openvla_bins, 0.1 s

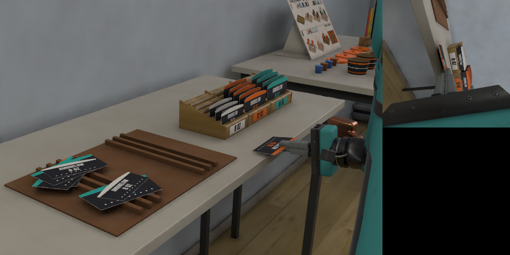R 226 44 1129, -82 -8 56, -9 -96 -27, 0. Camera 430, 2 -94 -34

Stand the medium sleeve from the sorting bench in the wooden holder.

127 115 129 132 132 113 1
